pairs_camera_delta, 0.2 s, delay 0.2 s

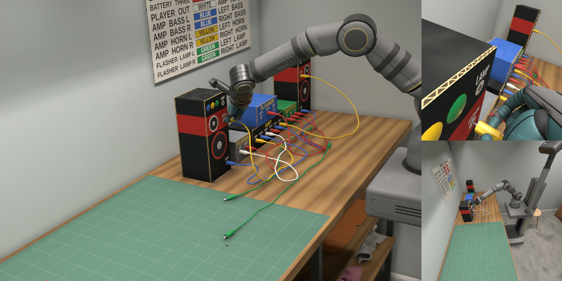R 57 -53 1536, -39 77 50, 53 -25 81, 2, tips 15 28 90, 15 47 92, 6 38 53. Base. Camera 664, -7 -93 -35

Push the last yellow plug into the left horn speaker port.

position x=-10 y=-1 z=+5 rotation rx=+0.3 ry=-0.2 rz=+0.5 grip=-2 thumb thumb_x=+2 thumb_y=+15 thumb_z=-8 index index_x=+3 index_y=-14 index_z=-10 middle middle_x=+0 middle_y=+0 middle_z=+0 | base forward=+0 left=+0 turn_left=+0.0
